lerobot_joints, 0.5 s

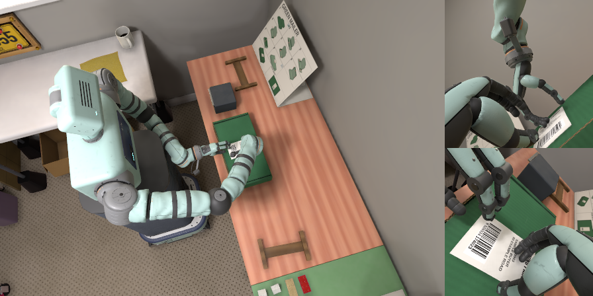R joints 72 29 -83 66 113 -57 -20, 506 -32 932, -3 -18 -98, 17 97 -18, 42, tips 12 13 105, 17 69 105, 4 66 106. L joints 15 9 -62 96 85 82 -118, 420 -15 958, 79 2 -62, -62 -2 -79, 30, tips 13 -18 104, 18 -61 106, 3 -61 105. Torso joints 366. Base. Camera 321 -528 2202, 6 39 -92, 96 -28 -5
{"right_j1.pos": 72.1, "right_j2.pos": 28.8, "right_j3.pos": -82.7, "right_j4.pos": 66.4, "right_j5.pos": 112.8, "right_j6.pos": -57.0, "right_j7.pos": -19.9, "right_grip.pos": 52, "right_thumb_x.pos": 12.2, "right_thumb_y.pos": 13.1, "right_thumb_z.pos": 104.8, "right_index_x.pos": 17.3, "right_index_y.pos": 69.3, "right_index_z.pos": 105.1, "right_middle_x.pos": 3.7, "right_middle_y.pos": 65.7, "right_middle_z.pos": 105.6, "left_j1.pos": 15.2, "left_j2.pos": 8.6, "left_j3.pos": -62.4, "left_j4.pos": 96.2, "left_j5.pos": 85.3, "left_j6.pos": 81.7, "left_j7.pos": -118.1, "left_grip.pos": 37, "left_thumb_x.pos": 12.7, "left_thumb_y.pos": -17.9, "left_thumb_z.pos": 104.1, "left_index_x.pos": 17.9, "left_index_y.pos": -60.6, "left_index_z.pos": 105.6, "left_middle_x.pos": 3.1, "left_middle_y.pos": -60.8, "left_middle_z.pos": 105.3, "t1.pos": 366.4, "forward.pos": 0.0, "left.pos": 0.0, "turn_left.pos": 0.0}

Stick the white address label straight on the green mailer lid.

{"right_j1.pos": 73.8, "right_j2.pos": 33.5, "right_j3.pos": -86.1, "right_j4.pos": 77.9, "right_j5.pos": 106.9, "right_j6.pos": -54.5, "right_j7.pos": -9.3, "right_grip.pos": 58, "right_thumb_x.pos": 12.3, "right_thumb_y.pos": 13.1, "right_thumb_z.pos": 104.9, "right_index_x.pos": 16.9, "right_index_y.pos": 71.8, "right_index_z.pos": 106.3, "right_middle_x.pos": 3.6, "right_middle_y.pos": 70.4, "right_middle_z.pos": 106.4, "left_j1.pos": 6.9, "left_j2.pos": 24.0, "left_j3.pos": -60.5, "left_j4.pos": 118.8, "left_j5.pos": 88.0, "left_j6.pos": 81.5, "left_j7.pos": -123.8, "left_grip.pos": 54, "left_thumb_x.pos": 12.7, "left_thumb_y.pos": -11.4, "left_thumb_z.pos": 104.1, "left_index_x.pos": 17.9, "left_index_y.pos": -67.4, "left_index_z.pos": 105.6, "left_middle_x.pos": 3.1, "left_middle_y.pos": -67.3, "left_middle_z.pos": 105.3, "t1.pos": 366.9, "forward.pos": 0.1, "left.pos": 0.0, "turn_left.pos": 0.0}
